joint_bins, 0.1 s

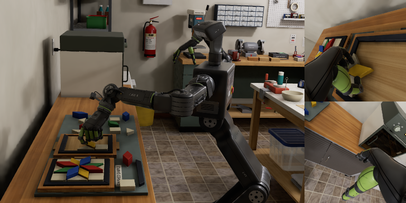R joints 137 91 -74 131 -65 104 -147, 249 -320 261, -1 0 -100, 97 26 -1, 96, tips 15 -12 123, 21 106 124, 4 106 125, -13 107 122, -28 104 102. L joints 76 92 -75 100 55 -83 78, 394 608 43, -1 -1 -100, -37 -93 1, 22, tips 16 -21 106, 17 -72 108, 6 -45 63, -10 -42 56, -22 -42 51. Torso joints 417. Base. Camera -286 1931 615, 30 -92 -25, -95 -32 4

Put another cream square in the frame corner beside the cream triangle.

128 128 128 128 128 128 128 255 128 128 128 128 128 128 128 128 128 128 128 128 128 128 128 128 134 129 127 130 129 126 59 128 128 128 128 128 128 128 128 129 128 129 129 128 129 129 128 128 128 128
